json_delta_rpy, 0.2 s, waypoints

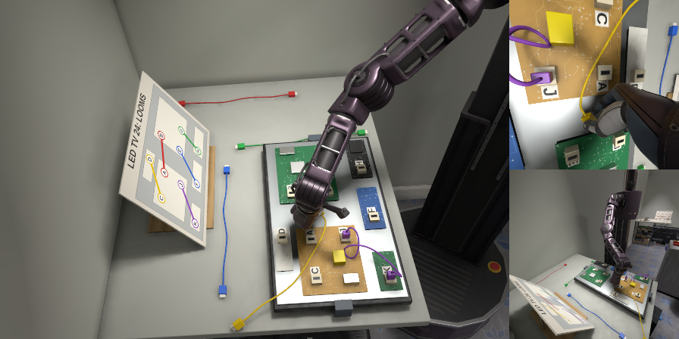R 431 -334 61, -76 1 -65, 62 -28 -73, 1, tips 13 29 104, 13 48 105, 6 37 53, -9 35 47, -18 35 43. Base. Camera 1019 -71 1040, -50 -38 -78, -55 83 -6

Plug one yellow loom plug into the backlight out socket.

{"arm": {"position": {"x": -0.1, "y": -0.1, "z": -1.1}, "rotation": {"roll": -0.2, "pitch": -0.5, "yaw": 0.3}, "grip": 0.00, "thumb": {"thumb_x": 1.8, "thumb_y": 16.5, "thumb_z": -6.9}, "index": {"index_x": 2.9, "index_y": -16.2, "index_z": -6.7}, "middle": {"middle_x": 0.0, "middle_y": 0.0, "middle_z": -0.1}, "ring": {"ring_x": 0.8, "ring_y": -0.7, "ring_z": 0.5}, "little": {"little_x": 0.6, "little_y": -0.9, "little_z": 0.9}}, "base": {"forward": -0.1, "left": -0.1, "turn_left": 0.0}}
